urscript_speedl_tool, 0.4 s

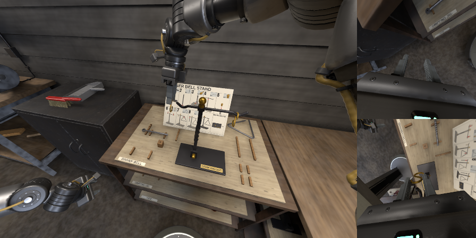R -30 248 402, -13 98 -14, 28 18 94, 31. L -429 668 233, -9 88 46, 51 44 -74, 42. Base. Head 0 41. Camera 1395, 0 66 75, 100 0 0

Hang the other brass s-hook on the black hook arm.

speedl(in_tool([-0.001, -0.008, -0.003, -0.01, -0.01, -0.05]), a=5) # right
rq_move(255) # right
speedl(in_tool([0.000, 0.000, 0.000, 0.00, 0.00, 0.00]), a=5) # left
rq_move(158) # left
set_base([0.000, 0.000, 0.000])
set_head([0.00, 0.00])
